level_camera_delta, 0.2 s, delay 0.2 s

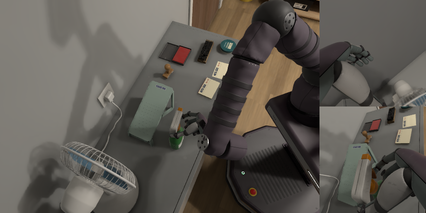R -6 827 337, -83 55 11, 33 33 88, 44, tips 15 1 141, 15 84 141, 7 36 69, -9 34 61, -22 34 54. L 122 659 -43, -89 13 44, 45 10 89, 114, tips 15 24 137, 21 -109 141, 4 -109 140, -13 -110 136, -28 -111 118. Camera 1006, -7 89 46, 100 8 0

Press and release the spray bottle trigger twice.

R500501498499500500487t500510500i501489499m500502497r500502497l500501498 L500500500500500500500
